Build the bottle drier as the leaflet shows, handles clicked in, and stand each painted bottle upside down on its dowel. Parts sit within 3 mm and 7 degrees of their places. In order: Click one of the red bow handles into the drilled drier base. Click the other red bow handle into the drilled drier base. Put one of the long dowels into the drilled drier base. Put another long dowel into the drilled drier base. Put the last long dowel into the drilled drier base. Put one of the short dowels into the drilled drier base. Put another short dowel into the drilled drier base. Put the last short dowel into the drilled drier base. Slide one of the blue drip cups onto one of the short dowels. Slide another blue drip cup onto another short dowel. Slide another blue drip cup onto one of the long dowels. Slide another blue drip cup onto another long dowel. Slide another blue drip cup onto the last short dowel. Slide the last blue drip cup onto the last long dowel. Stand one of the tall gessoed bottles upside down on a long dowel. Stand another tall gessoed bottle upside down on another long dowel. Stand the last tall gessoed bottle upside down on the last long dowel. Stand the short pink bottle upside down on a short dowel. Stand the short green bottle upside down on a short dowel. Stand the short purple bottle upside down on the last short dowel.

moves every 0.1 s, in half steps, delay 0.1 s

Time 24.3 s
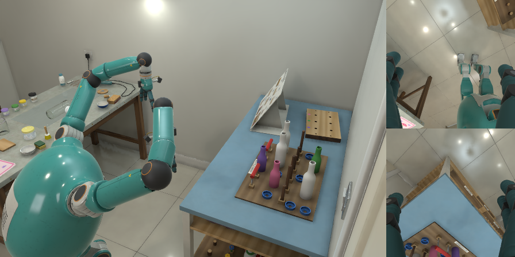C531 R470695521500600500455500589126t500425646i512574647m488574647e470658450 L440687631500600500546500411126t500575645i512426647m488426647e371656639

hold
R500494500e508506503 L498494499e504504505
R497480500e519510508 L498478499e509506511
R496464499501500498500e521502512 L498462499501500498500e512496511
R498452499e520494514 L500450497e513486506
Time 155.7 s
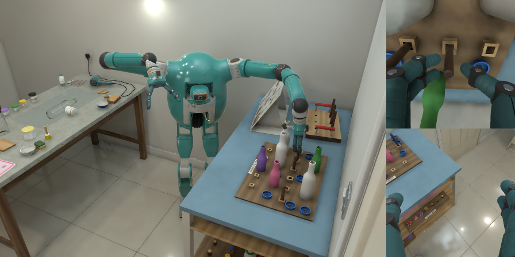C531 R463670601531564430409500460126t500425646i512574647m488574647e384647681 L630732593511599494545500590026t500522646i512479647m488478646e619663670

Lt500495500i500505500m500504500
Lt500495500i500505500m500504500
Lt500495500i500505500m500504500
Lt500495500i500505500m500504500
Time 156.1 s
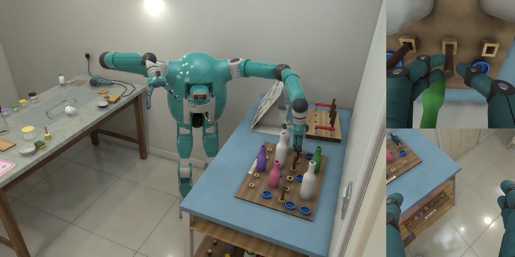C531 R463670601531564430409500460126t500425646i512574647m488574647e384647681 L630732593511599494545500590014t500515646i512485647m488483646e619663670

Lt500495500i500505500m500504500
Lt500495500i500505500m500504500
Lt500497500i500505500m500504500
Lt500498499i500502499m500501500
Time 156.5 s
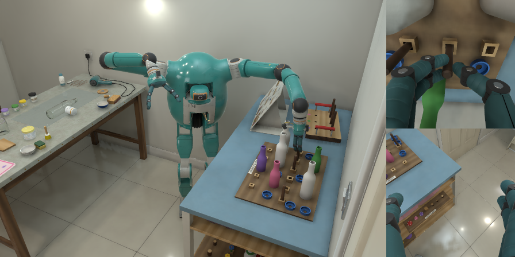C531 R463670601531564430409500460126t500425646i512574647m488574647e384647681 L630732593511599494545500590005t500511646i512490647m488487647e619663670

Lt500495497i500504498m500503498
Lt500494497
Lt500493497i500504498m500505498
Lt500494498
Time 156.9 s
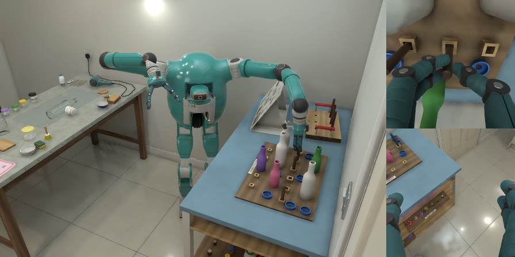C531 R463670601531564430409500460126t500425646i512574647m488574647e384647681 L630732593511599494545500590003t500510645i512491647m488487646e619663670

hold
hold
L500482500
L500464500
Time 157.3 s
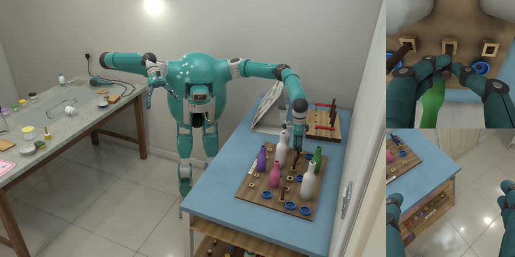C531 R463670601531564430409500460126t500425646i512574647m488574647e384647681 L630732593511599494545500590002t500509645i512492646m488487646e619663670

L500452500
L500454500
L500456500502502500500
L502460502502506500500
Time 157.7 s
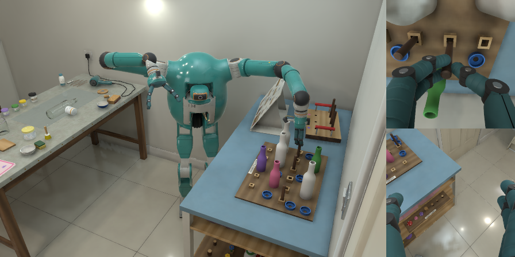C531 R463670601531564430409500460126t500425646i512574647m488574647e384647681 L630723593511599494545501589002t500509645i512492646m488487646e618659671

L504468506502518500500
L511476515504532500500
L520478533506548502500
L529476550508558502500
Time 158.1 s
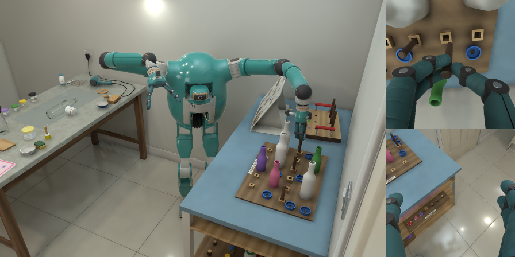C531 R463670601531564430409500460126t500425646i512574647m488574647e384647681 L631716595510599495557499582002t500509645i512492646m488487646e619657672

L540476564508562502500
L546478575506564504500
L549482583504564504500e549486581
L551484587504564504500
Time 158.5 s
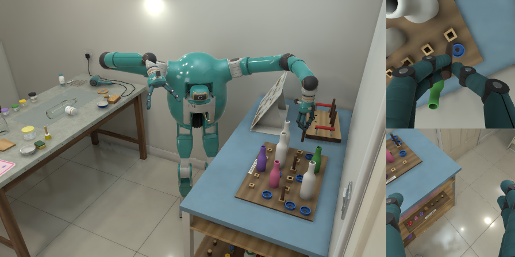C531 R463670601531564430409500459126t500425646i512574647m488574647e384647681 L640710611505600496590497543002t500509645i512492646m488487646e629654685

L551484591506562504500
L551488591504558504500
L551490589502554504500
L551490591502552504500
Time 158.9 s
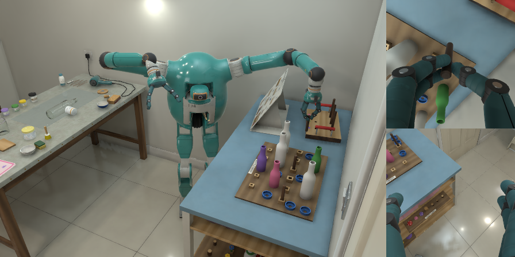C531 R463670601531564430409500459126t500425646i512574647m488574647e384647681 L651707631501600496600499498002t500509645i512492646m488487646e638653704

L551492591502550504500
L551494591502546504500
L549496591500544502500
L549498591500542502500i500502500m500507498
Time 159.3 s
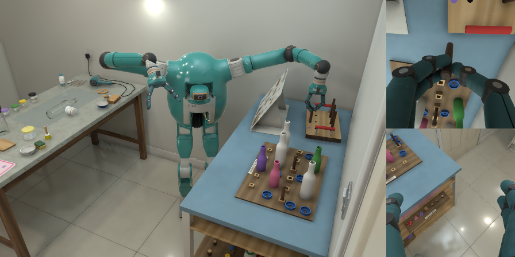C531 R463670601531564430409500459126t500425646i512574647m488574647e384647681 L662705651497600497593502462002t500509645i512492646m488487646e642654721

L549500593500540504500
L549502593500538504500
L549504593500536502500e498514560
L547506591500534502500e497516554
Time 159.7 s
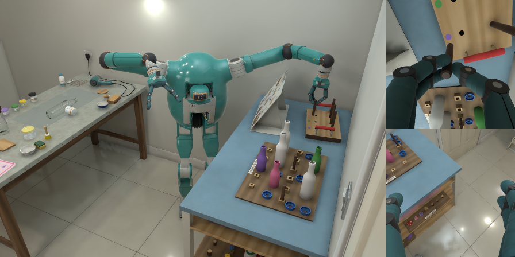C531 R463670601531564430409500459126t500425646i512574647m488574647e384647681 L673705672494600498577503437002t500509645i512492647m488487646e642655737

L547510591500536504500t500497498i500501499m500505498e493514552
L549512593500536502500
L547512591498538502500
L543518589498540504500t500495498i500501500
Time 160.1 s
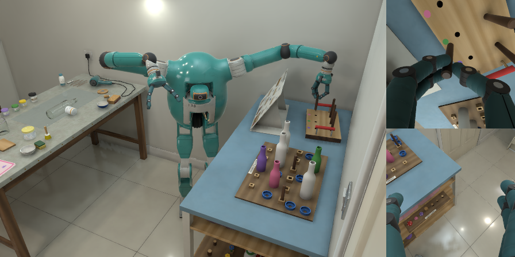C531 R463670601531564430409500459126t500425646i512574647m488574647e384647681 L683708692491600499557504418003t500510645i512492646m488488646e641659748

L536522576498542504500m500505498
L529522560498540504500t500494498i500502500e497512516
L520518535498534502500t500496499i500501500m500504498
L509514515498524502500
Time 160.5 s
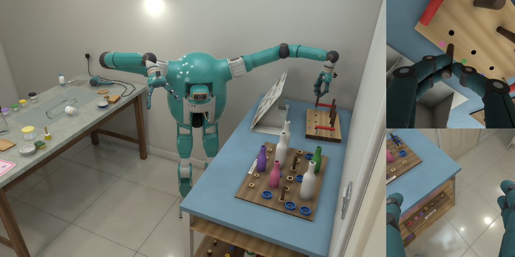C531 R463670601531564430409500460126t500425646i512574647m488574647e384647681 L690712708488599500531504405002t500509645i512492647m488487646e639660754

L502508504498514500500
L500504500500506500500
L500502500500502500500
L500500500
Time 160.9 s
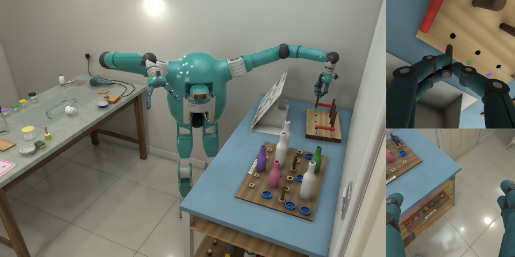C531 R463670601531564430409500460126t500425646i512574647m488574647e384647681 L690714709487599500521503402003t500509645i512492647m488487646e640661754

hold
hold
L502516498500500496500
L504534494502500492500
L504538494502500492500
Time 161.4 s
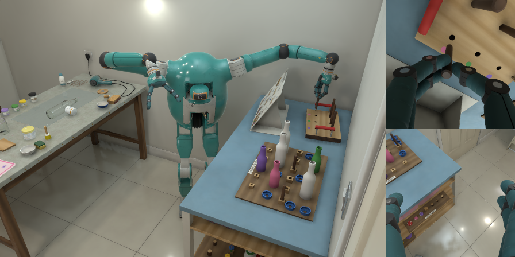C531 R463670601531564430409500460126t500425646i512574647m488574647e384647681 L691715708488599500521502402003t500509645i512492647m488487646e639661755

L502530494500500494500
L502520498
L502510500500500498500
hold
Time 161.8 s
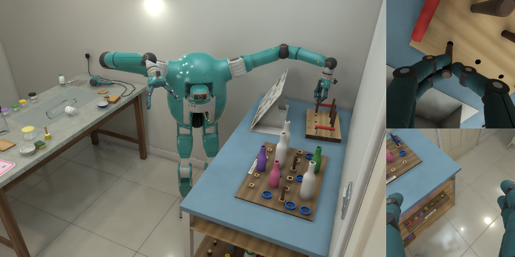C531 R463670601531564430409500460126t500425646i512574647m488574647e384647681 L692722708493600501521503402003t500509645i512492647m488487646e639661755

hold
hold
L498508498
L498516498
L500520500e502510498
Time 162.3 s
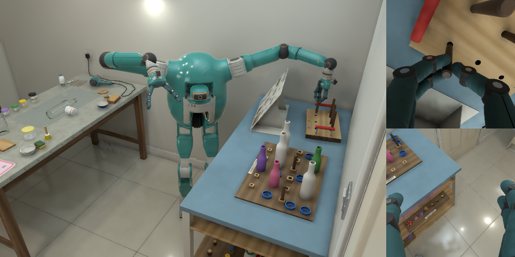C531 R463670601531564430409500460126t500425646i512574647m488574647e384647681 L692723707493600501521503402003t500509645i512492647m488487646e639661755

L500520500
L500520500
L500518500
hold
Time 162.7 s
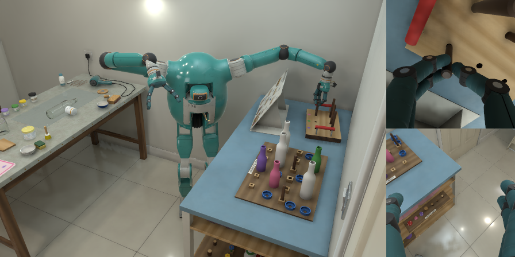C531 R463670601531564430409500460126t500425646i512574647m488574647e384647681 L691728707493600501521503402003t500509645i512492647m488487646e639663755

L500504500
hold
hold
L500508500
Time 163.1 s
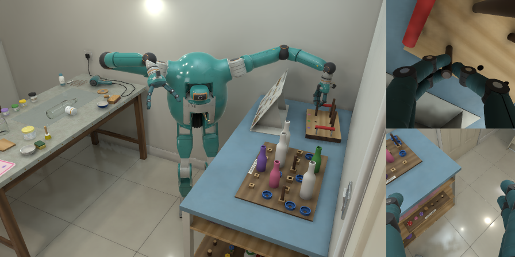C531 R463670601531564430409500460126t500425646i512574647m488574647e384647681 L691729707493600501521503402003t500509645i512492647m488487646e640663755

L500516500t500497499m500503499
L500512500t500499500m500501500
Lt500501500i500499500m500499500
Lt500502500i500497500m500498500
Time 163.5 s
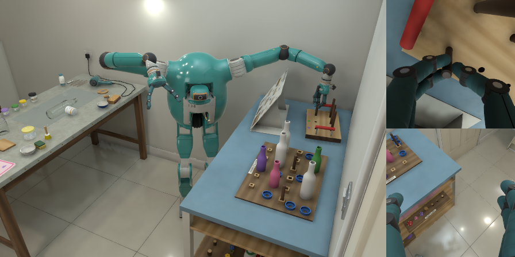C531 R463670601531564430409500460126t500425646i512574647m488574647e384647681 L691731707493600501521503402003t500510646i512492647m488487646e640663755

Lt500503500i500496500m500497500
Lt500504500i500495500m500496500
Lt500512500i500487500m500489500
Li500489500m500491500
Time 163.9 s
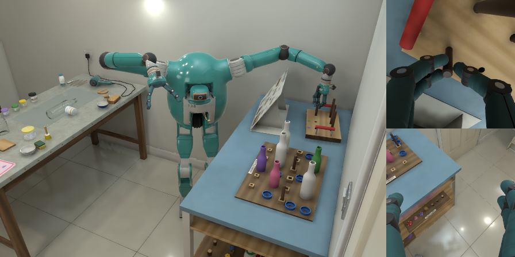C531 R463670601531564430409500460126t500425646i512574647m488574647e384647681 L691731707493600501521503402010t500513646i512488647m488484646e640663755

Lm500496500
hold
L500496500
L500478500
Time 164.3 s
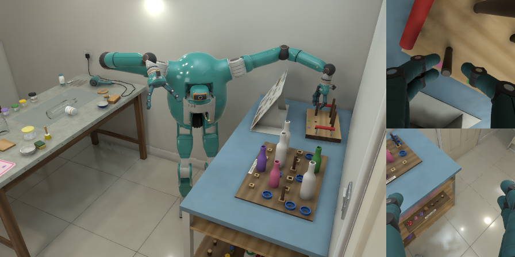C531 R463670601531564430409500460126t500425646i512574647m488574647e384647681 L691731707493600501521503402029t500523646i512478647m488477646e640663755

L500458500t500503500i500497500m500498500
L500452498500502500500
L498456494500504500500
L489466477500508502500e505500490
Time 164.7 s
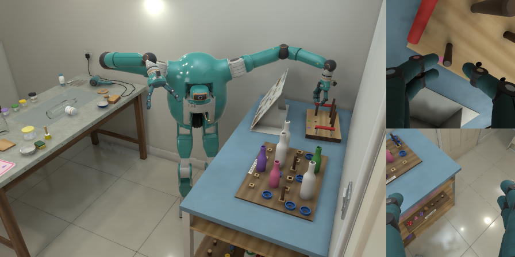C531 R463670601531564430409500460126t500425646i512574647m488574647e384647681 L692724707493600501521502402033t500525646i512476647m488476646e639662755

L481476455500512502500
L472484430500514502500
L463490416500514502500
L457494407498514502500
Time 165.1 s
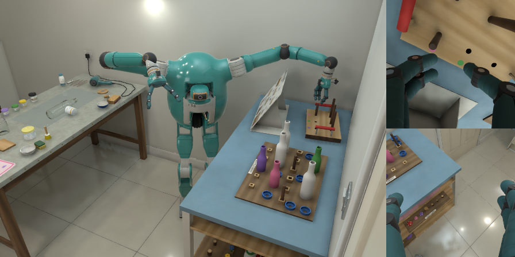C531 R463670601531564430409500460126t500425646i512574647m488574647e384647681 L689718700493600501514502401034t500526646i512475647m488475646e641660751

L456496403498514504500
L454498403500514502500
L454502403498514502500
L451504407498512502500
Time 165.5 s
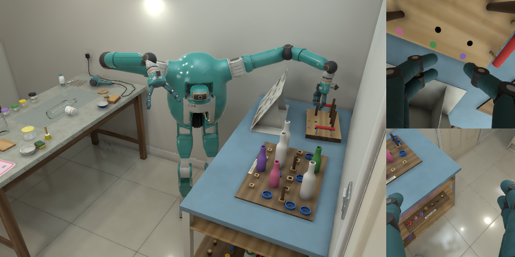C531 R463670601531564430409500460126t500425646i512574647m488574647e384647681 L678717677491600502502502400034t500526646i512475647m488475646e642657738

L449504407498512502500
L445504407498512502500
L445506411500512502500
L443506410500514502500e484490425
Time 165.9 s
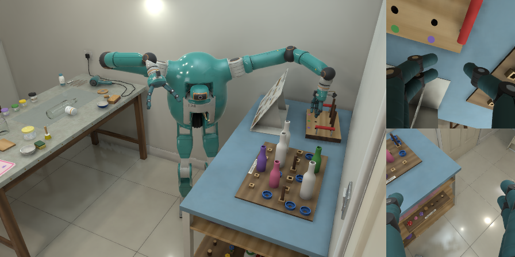C531 R463670601531564430409500460126t500425646i512574647m488574647e384647681 L667718656490599502492501400034t500526646i512475647m488475646e642655723

L441506410498514500500e481486423
L441502412498512500500
L441504412500512502500
L441504412500512502500
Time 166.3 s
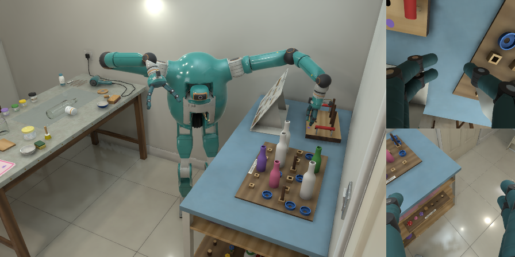C531 R463670601531564430409500460126t500425646i512574647m488574647e384647681 L656719638489599502483501401034t500526646i512475647m488475646e638653705

L443502414498510500500
L450500423498508500500
L458498433500508500500
L467498448500506500500
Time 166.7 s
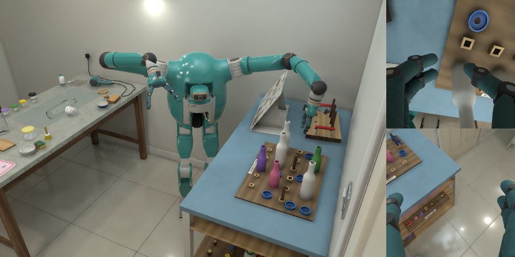C531 R463670601531564430409500460126t500425646i512574647m488574647e384647681 L642719618489599503474500403034t500526646i512475647m488475646e631655688

L478498463498504500500
L489498481
hold
L502500500
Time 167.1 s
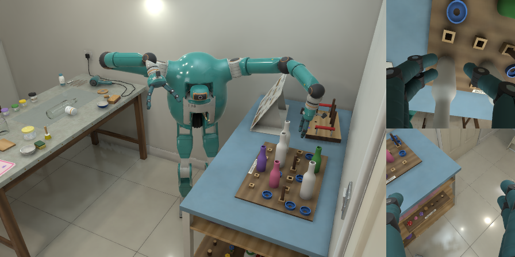C531 R463670601531564430409500460126t500425646i512574647m488574647e384647681 L636719609488599504471500404034t500526646i512475647m488475646e625656679

hold
hold
B501499500
L500500500 B508496500
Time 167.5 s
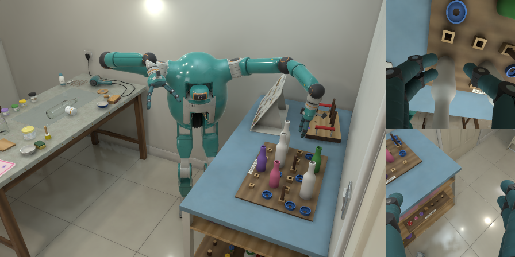C531 R463670601531564430409500460126t500425646i512574647m488574647e384647681 L637719609488599503471500404034t500526646i512475647m488475646e625656679

B520490500
B533483501
B543477501
B549474501
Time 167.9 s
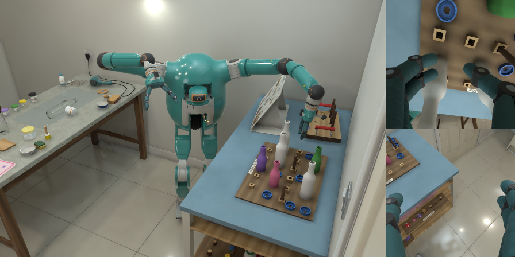C531 R461669596531564430409500460126t500425646i512574647m488574647e380647673 L635718604488599503471499404034t500526646i512475647m488475646e622656671

B550474501
B546477501
B538481500
B526486500
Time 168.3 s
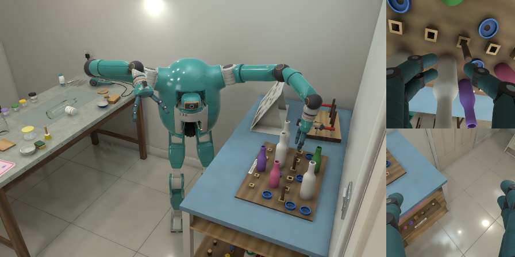C531 R450671570531564430409500459126t500425646i512574647m488574647e371647651 L624719579489599503471500404034t500526646i512475647m488475646e612656649

B512493500
hold
hold
hold
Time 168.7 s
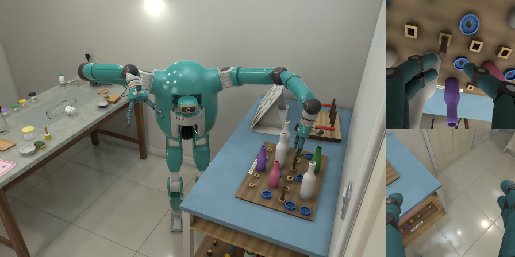C531 R446671562531564430409500459126t500425646i512574647m488574647e367647643 L620719571489599504471500404034t500526646i512475647m488475646e609656642

hold
hold
hold
hold
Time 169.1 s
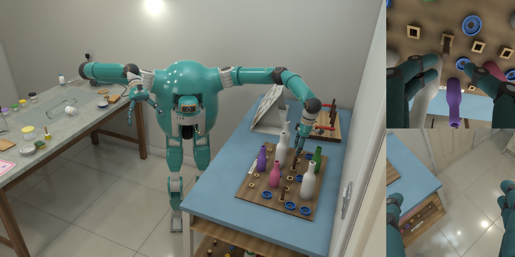C531 R447671563531564430409500459126t500425646i512574647m488574647e367647643 L620719572488599503471500404034t500526646i512475647m488475646e609656642

hold
hold
L500518504
L499536510
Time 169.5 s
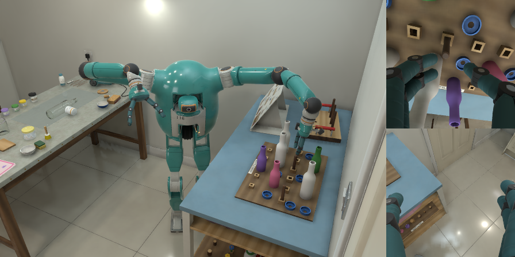C531 R447670563531564430409500459126t500425646i512574647m488574647e367647643 L621719572488599503471500404034t500526646i512475647m488475646e609656642

L499546510
L500546504
L500538502
L500526500
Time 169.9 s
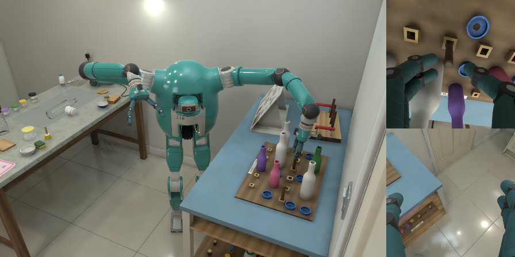C531 R447670563531564430409500459126t500425646i512574647m488574647e367647643 L621728574489599503471500404034t500526646i512475647m488475646e611659644

L500514500
hold
hold
Lt500495500i500505500m500504500
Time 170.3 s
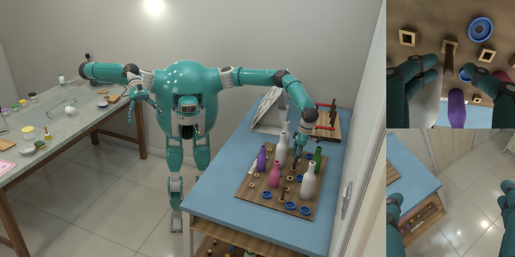C531 R447670563531564430409500459126t500425646i512574647m488574647e367647643 L620732574488599503471500404034t500526646i512475647m488475646e611661643

Lt500494500
Lt500494500i500505500m500505500
Lt500494500i500506500m500505500
Lt500494500i500505500m500504500
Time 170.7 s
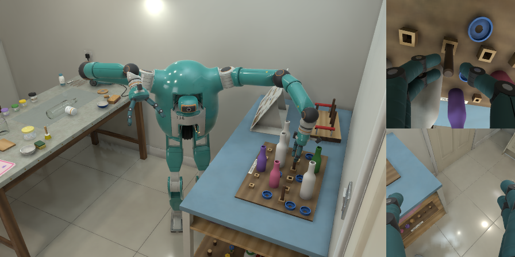C531 R447670563531564430409500459126t500425646i512574647m488574647e367647643 L620732574489599503471500404024t500520646i512480647m488479646e611661643

Lt500494500i500506500m500505500
Lt500494500i500506500m500505500
Lt500494500i500506500
Lt500494500i500506500m500505500
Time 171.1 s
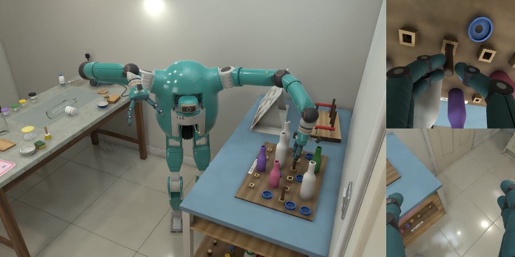C531 R447670563531564430409500459126t500425646i512574647m488574647e367647643 L620732574489599503471500404011t500513646i512486647m488485646e611661643

Lt500494499i500506499m500505500
Lt500499499i500506499m500499500
Li500506499m500499499
Lt500495498i500502499m500504499
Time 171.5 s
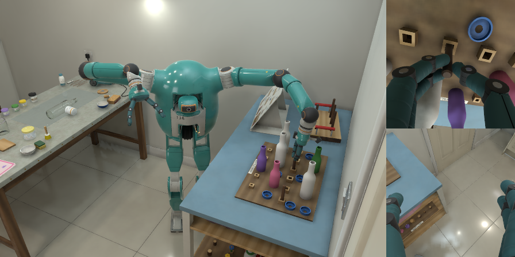C531 R447670563531564430409500459126t500425646i512574647m488574647e367647643 L620732574489599503471500404005t500511646i512491647m488486647e611661643

Lt500492497m500506498
Lt500494498i500499500
hold
Li500501500
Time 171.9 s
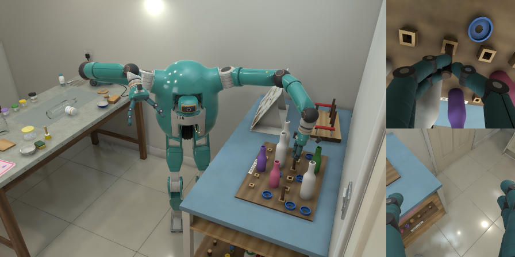C531 R447670563531564430409500459126t500425646i512574647m488574647e367647643 L620732574489599503471500404003t500509645i512492646m488486647e611661643

hold
hold
L500482500
L500462500
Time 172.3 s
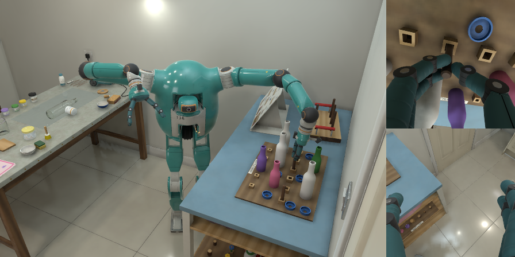C531 R447670563531564430409500459126t500425646i512574647m488574647e367647643 L620731574489599503471500404003t500509645i512492647m488486647e611661643

L500452500
L502452506500498500500
L509448519500496504500
L518450537498496506500
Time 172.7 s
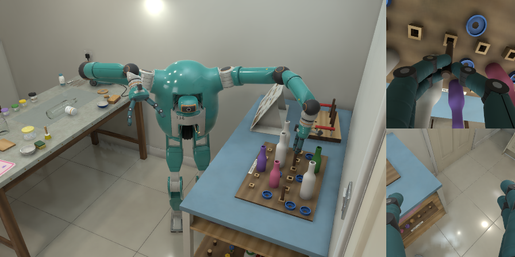C531 R447670563531564430409500459126t500425646i512574647m488574647e367647643 L621721575488599503472499404003t500509645i512492647m488486647e611657645

L528462562495494510500
L537476584493494514500
L544490595493494514500
L546500597493494514500
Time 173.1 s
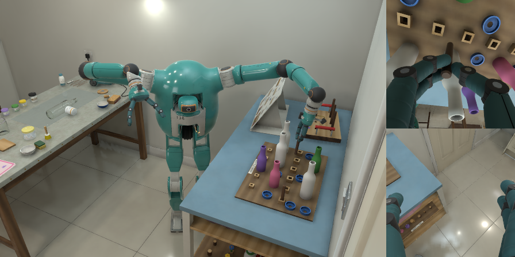C531 R447670563531564430409500459126t500425646i512574647m488574647e367647643 L627713590481598498477493403003t500509645i512492647m488486647e619654660

L546508597493494514500
L546512597493496512500
L548512597495496512500
L548514597497494510500
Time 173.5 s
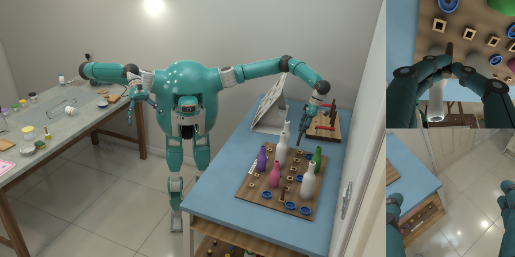C531 R447670563531564430409500459126t500425646i512574647m488574647e367647643 L637715611472596491481486403003t500509645i512492647m488486647e625655682

L548512597497494508500
L550510597498496506500e500512570
L550508595500496504500e496514564
L550506593502494504500e495512554
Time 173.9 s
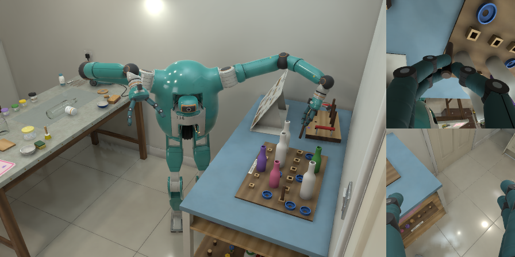C531 R447670563531564430409500459126t500425646i512574647m488574647e367647643 L648718632467594488486482403003t500509645i512492647m488486647e626657699

L552500593504494500500
L552494591504494498500
L554490592506494494500
L554486590508494493500
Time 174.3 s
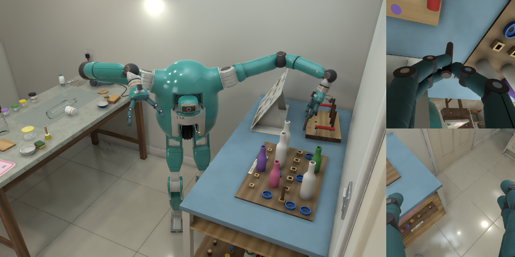C531 R447670563531564430409500459126t500425646i512574647m488574647e367647644 L659717653468594488491485402003t500509645i512492647m488486647e624659710

L554482590509494491500
L555480588511494487500e493500522
L555480584513492485500t500496499m500507498e495500516
L553480578513492485500i500501499
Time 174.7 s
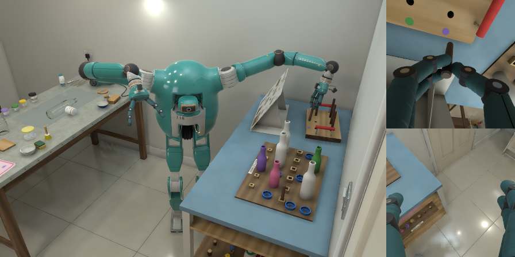C531 R447670563531564430409500459126t500425646i512574647m488574647e367647643 L671713673476597494495492400003t500509645i512492647m488486647e623658716

L548486569513492483500t500495498m500508497
L541496557513492485500
L528506536509494489500
L515516519504494492500m500506498
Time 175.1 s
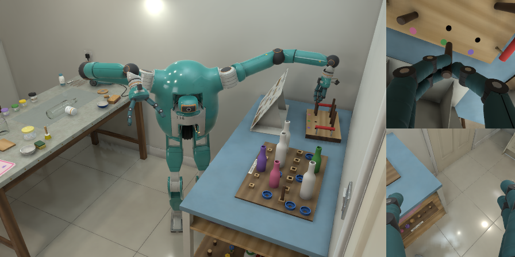C531 R447670563531564430409500459126t500425646i512574647m488574647e367647643 L681711687487599501501501400002t500509646i512493646m488486647e622657718

L505514508502496496500t500496499i500499500
L502508504
hold
hold
